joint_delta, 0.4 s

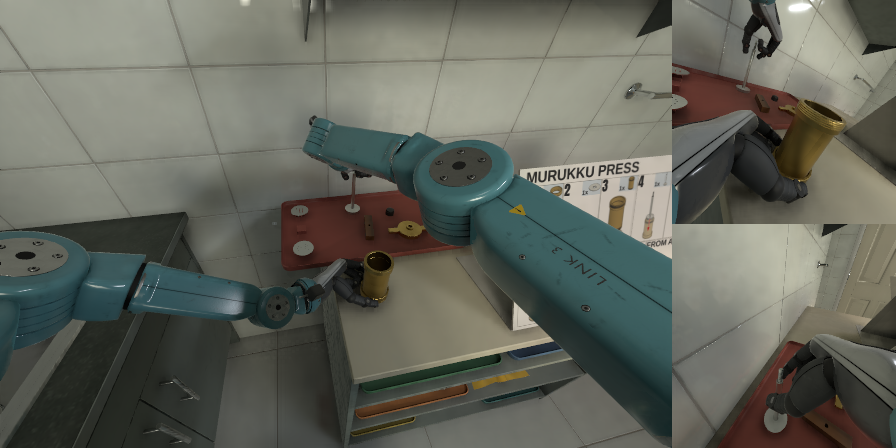R joints 106 -4 -114 31 64 -79 140, 767 -170 126, 57 3 -82, 5 -100 0, 15, tips 15 25 124, 15 68 125, 6 44 74. L joints 96 12 -125 94 137 25 27, 479 -147 13, -23 -88 -42, -97 26 -1, 37, tips 14 -10 124, 14 -77 125, 6 -45 62. Torso joints 232. Base. Head -10 40. Camera 183 -15 456, 75 -13 -64, -17 -98 0

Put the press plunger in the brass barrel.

R499499500499499501500492t500506500i500496500m500500500 L499500500498499497501485t502467493i504532491m500500500
